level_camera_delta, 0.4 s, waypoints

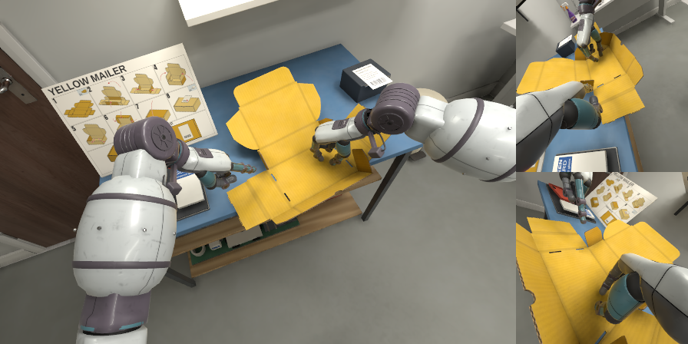R 133 624 439, -1 100 0, -87 -1 50, 4, tips 22 41 151, 24 77 153, 9 54 89. L -184 568 321, -17 98 -12, -79 -21 -57, 0, tips 37 -102 108, 28 -173 125, 8 -54 93. Base. Camera 1426, -10 83 55, 99 12 0

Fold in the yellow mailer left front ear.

R504520498499500497499t500501501i500499500m500500495 L510510420503487496500t500500500i500500500m500500500 B500500500
